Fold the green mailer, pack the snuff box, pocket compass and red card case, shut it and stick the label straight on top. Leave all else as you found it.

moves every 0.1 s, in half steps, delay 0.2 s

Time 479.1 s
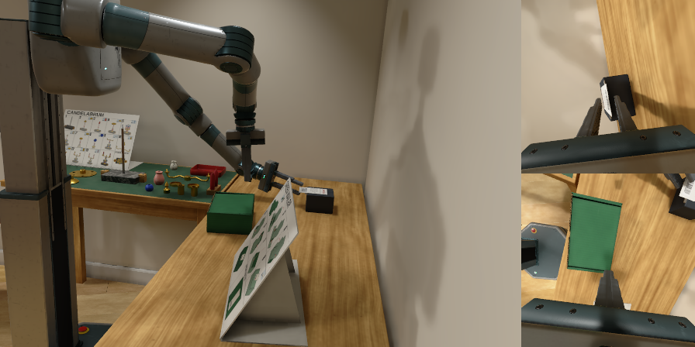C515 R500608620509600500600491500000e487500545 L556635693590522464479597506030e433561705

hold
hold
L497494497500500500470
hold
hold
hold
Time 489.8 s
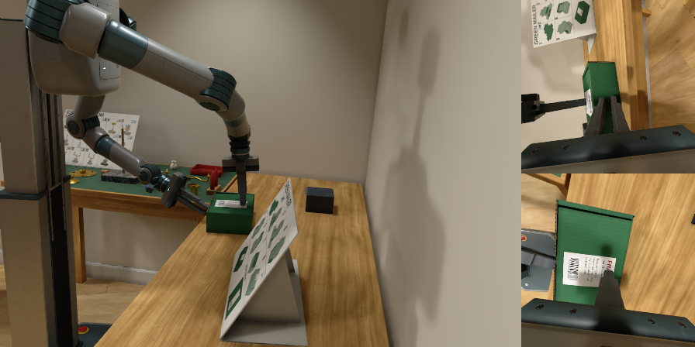C515 R496635635510599500599490499000e475527562 L464644636587539468459591500014e335577682

R425512500
R429510499
R431510497
R428512497
R428512497
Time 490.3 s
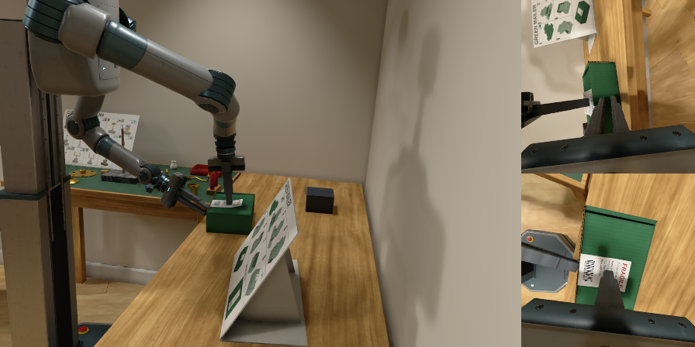C515 R484635636511599500599489499000e475528561 L464644637587539468459591500014e335577682

R441510498
R458506498e493520496 L500498497
R472478498e500510486 L476488496
R489442495 L449474498
R507412479 L441446498
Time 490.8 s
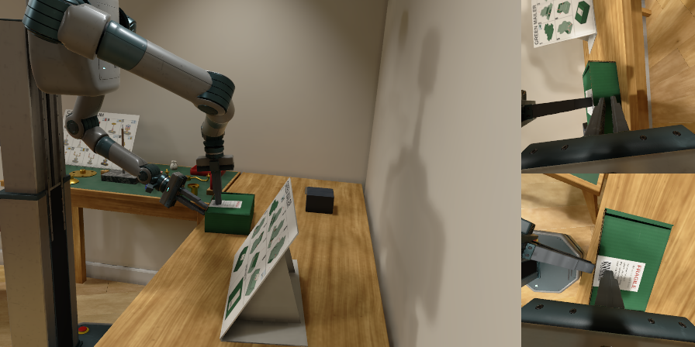C515 R474635636510599500599490499000e474531560 L464643637587539469459591500014e334577682

R513400460 L446422498500500500540
R517404442 L463402498500500500540
R517410433 L474400498501500499526
R520414427 L484424499
R518416426499500501540
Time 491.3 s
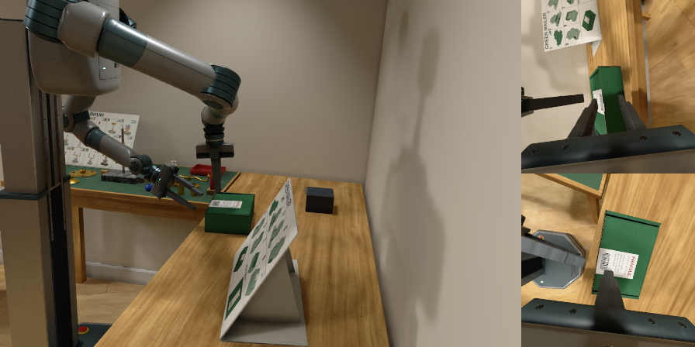C515 R474621631509600500600491499000e479523552 L455633637586539468459591500055e324571683

R518416423499500501540e528432424 L496482499499500499500
R517420428500500500540
R512440447500500500519
R505466469
hold
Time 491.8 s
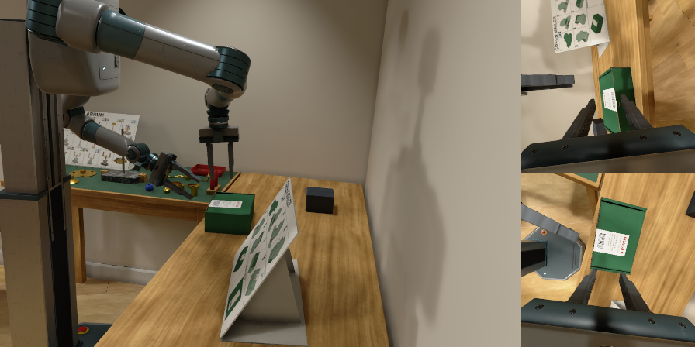C515 R479605617509600500600491499055e486511537 L454624637587539468459591501060e320567684

hold
hold
hold
hold
hold
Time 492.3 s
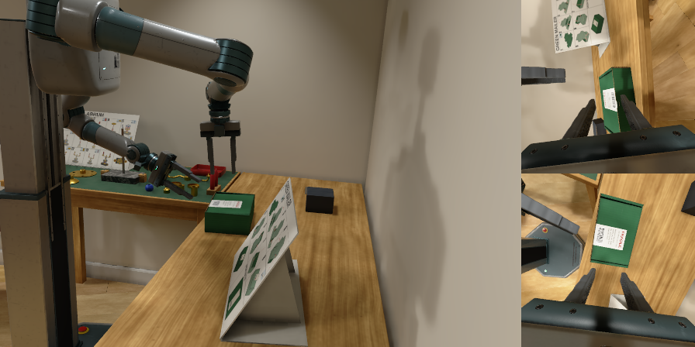C515 R479600613509600500600491499060e487508533 L454624637587539468459591500060e320567684

L497498497
L497498497
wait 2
R514518517500500506500
R532538536499502513500
R548556551500502517500
R552562558500502520500
R554562560503502520500
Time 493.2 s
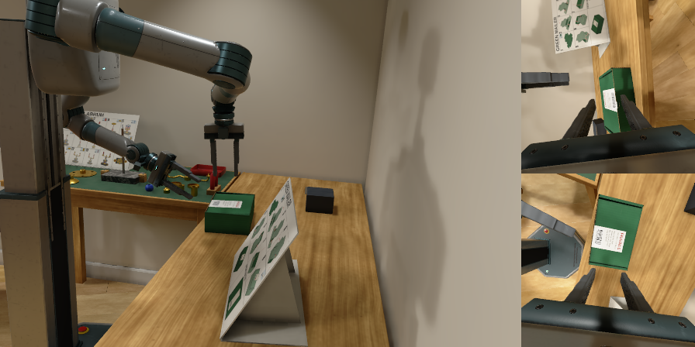C515 R483605617503600500600497498060e485511537 L453624636587539468459591500060e320567684

R553562557503504520500
R553562557502504518500
R553564557502504518500
R546572553502502516500
R536580543502502513500
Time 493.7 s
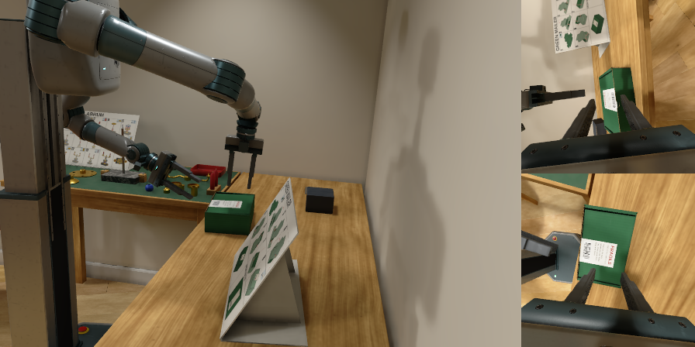C515 R495618629489599500599511496060e480522553 L453624636587539468459591500060e320567683

R522582526
R512578511
R504564501
R501548499 L499498496
R499528499
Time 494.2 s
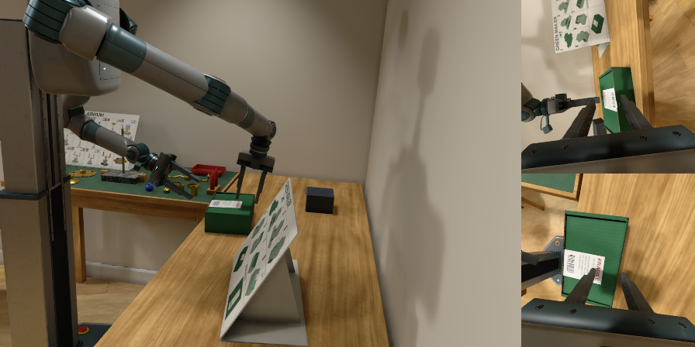C515 R500632635482598501598518495060e471531568 L453624637587539468459591500060e320567683

R499514499501500499496
R496506499
R497506497500500497494
hold
R500506497500500497494
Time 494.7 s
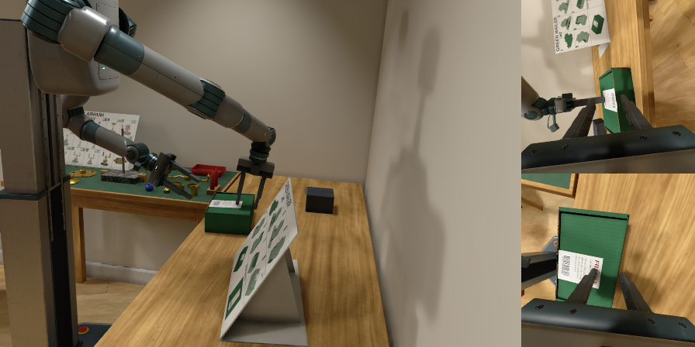C515 R499636636482598501598518496051e467535572 L453624636587539468459591500060e320567683

R503506497
R503506497500500497492
R506506497
R506506497500500497492
R508506497
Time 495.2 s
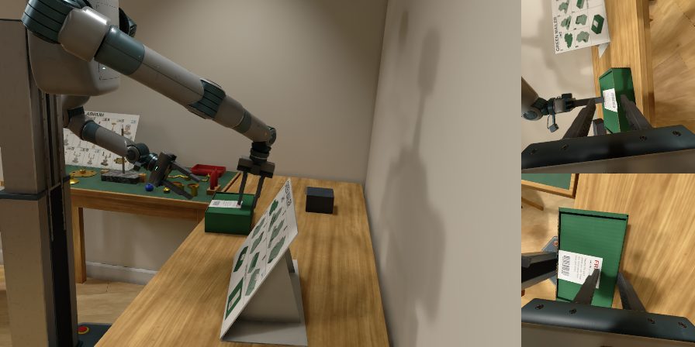C515 R500636636482598501598518496043e467535572 L453624636587539468459591500060e320568683

hold
hold
hold
hold
hold
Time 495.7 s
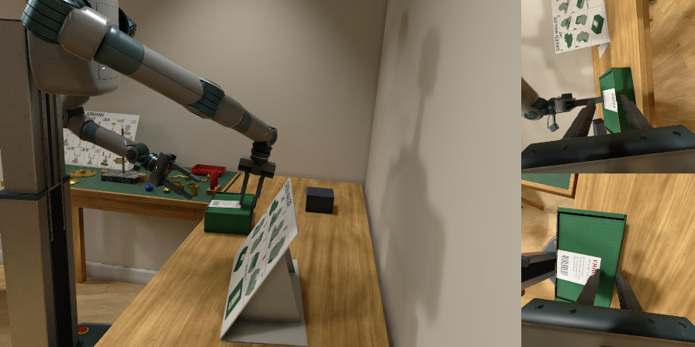C515 R501636636482598501598519496037e466535573 L453624636587539468459591500060e320568683

hold
R503464491499500496540e529474467 L499498499500500500530
R503426486500500494540e555450434
R492400473500500492540
R477398458500500489519
R465404444500500486500
R456402436498500484500
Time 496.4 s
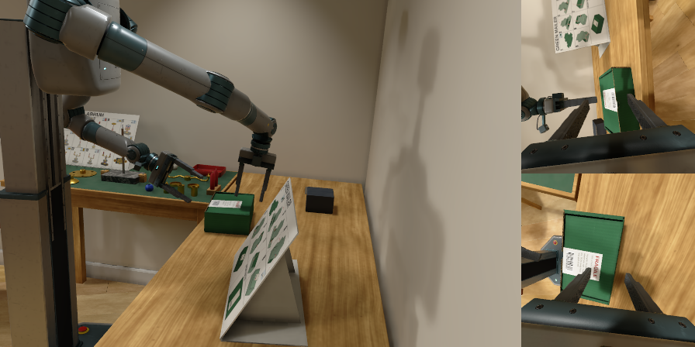C515 R501626634485599501599515496090e473529565 L454624636587539468459591500090e320568683

R452398429500500483500e547420393
R449394426500500483500
R456408433500500486500
R469438454
R483468475499500496500
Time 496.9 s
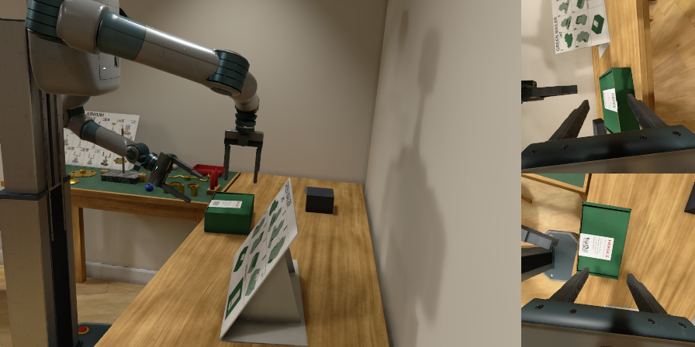C515 R493607621498600501600502496090e484514542 L453624636587539468459591500090e320567684

hold
hold
hold
hold
hold
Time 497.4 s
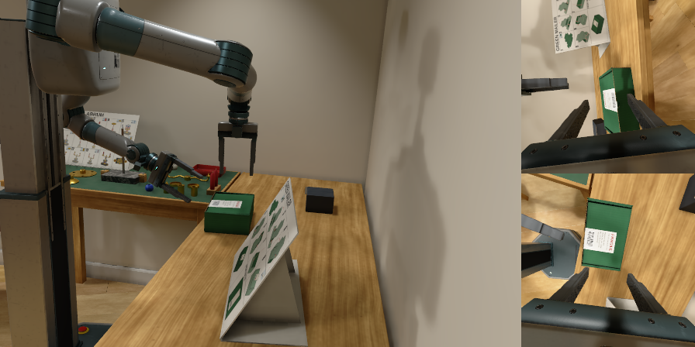C515 R490602617500600500600500496090e486508536 L453624636587539468459591500090e320567684

hold
hold
hold
hold
hold
hold
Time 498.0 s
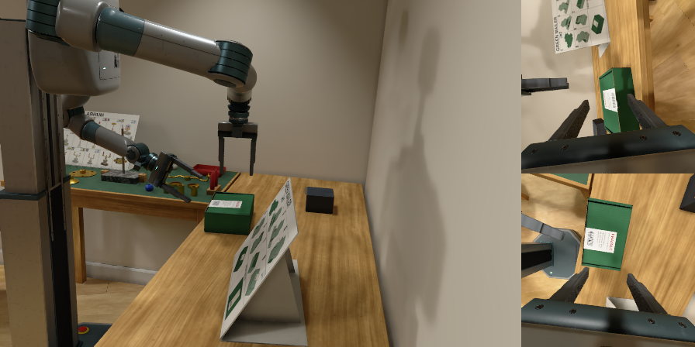C515 R490601617500600500600500496090e486508536 L453624636587539468459591500090e320567684

hold
hold
hold
hold
hold
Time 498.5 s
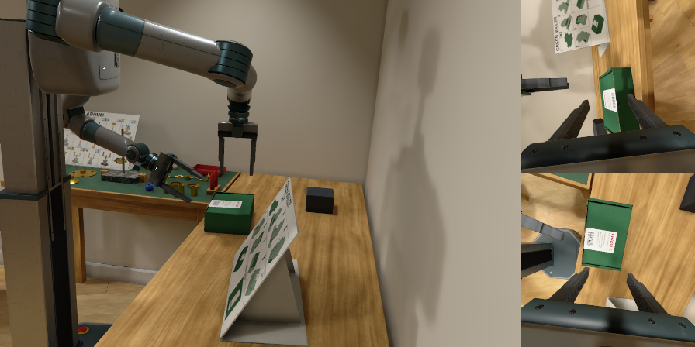C515 R490601617500600500600500496090e486508536 L453624636587539468459591500090e320567684

done
